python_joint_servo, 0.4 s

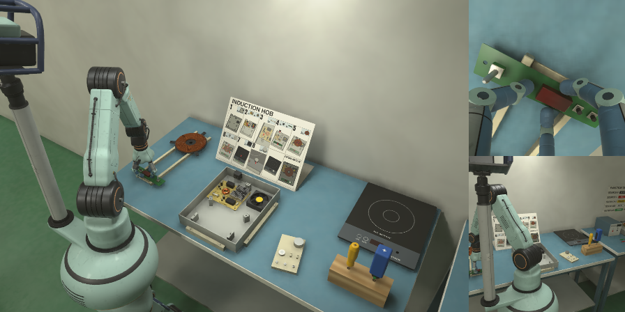R joints -30 32 122 -6 23 -50, 352 209 32, 0 0 -100, 7 100 0, 37, tips 0 -27 147, 23 13 146, -23 14 147. Torso joints 317. Base. Camera -470 -882 1201, 62 45 -64, 56 -83 -4
arm.servo_j([-0.526, 0.552, 2.124, -0.110, 0.400, -0.874])
arm.gripper.move(0.037)
arm.move_thumb(0.000, -0.027, 0.147)
arm.move_index(0.023, 0.013, 0.146)
arm.move_middle(-0.023, 0.014, 0.147)
torso.move(0.317)
base.move(0.000, 0.000, 0.000)

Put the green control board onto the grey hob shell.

arm.servo_j([-0.526, 0.552, 2.125, -0.111, 0.399, -0.874])
arm.gripper.move(0.025)
arm.move_thumb(0.000, -0.016, 0.147)
arm.move_index(0.016, 0.010, 0.147)
arm.move_middle(-0.022, 0.012, 0.146)
